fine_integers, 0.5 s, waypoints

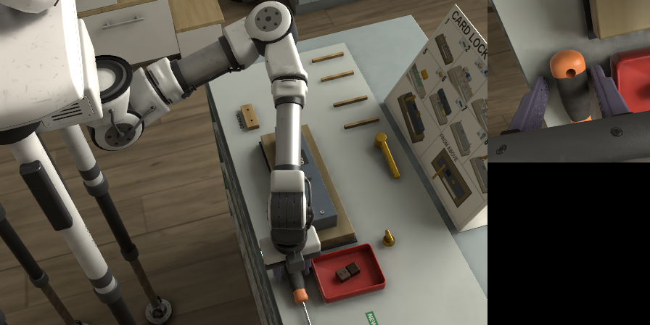R 515 -291 880, 0 1 -100, 100 0 0, 48. Base. Camera 374 -912 2013, 8 64 -77, 97 -24 -10
51528,-29085,87969,-22172,-22169,-33,4815,0,0,0

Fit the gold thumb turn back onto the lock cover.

57992,-28456,92817,-22173,-22172,-29,3415,-14,-7,1
